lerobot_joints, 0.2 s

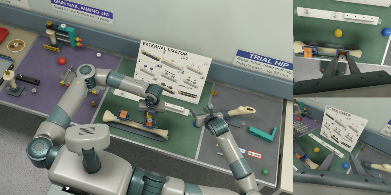R joints 36 75 -21 129 -105 62 19, 585 -351 230, 67 37 -64, 48 -88 -1, 58. L joints 90 1 -85 98 -89 95 111, 495 -122 138, 0 0 -100, 25 -97 0, 38. Torso joints 648. Base. Camera -350 -272 1635, 54 12 -83, 29 -95 6
{"right_j1.pos": 35.9, "right_j2.pos": 75.3, "right_j3.pos": -20.9, "right_j4.pos": 129.1, "right_j5.pos": -104.6, "right_j6.pos": 61.7, "right_j7.pos": 19.0, "right_grip.pos": 45, "left_j1.pos": 90.1, "left_j2.pos": 1.4, "left_j3.pos": -84.6, "left_j4.pos": 98.1, "left_j5.pos": -89.2, "left_j6.pos": 95.3, "left_j7.pos": 111.3, "left_grip.pos": 30, "t1.pos": 648.2, "forward.pos": 0.0, "left.pos": 0.0, "turn_left.pos": 0.0}

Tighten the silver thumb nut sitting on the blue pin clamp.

{"right_j1.pos": 35.9, "right_j2.pos": 75.3, "right_j3.pos": -20.8, "right_j4.pos": 129.1, "right_j5.pos": -104.6, "right_j6.pos": 61.7, "right_j7.pos": 19.0, "right_grip.pos": 45, "left_j1.pos": 90.2, "left_j2.pos": 1.3, "left_j3.pos": -84.7, "left_j4.pos": 98.0, "left_j5.pos": -89.1, "left_j6.pos": 95.1, "left_j7.pos": 132.3, "left_grip.pos": 30, "t1.pos": 648.2, "forward.pos": 0.0, "left.pos": 0.1, "turn_left.pos": 0.0}
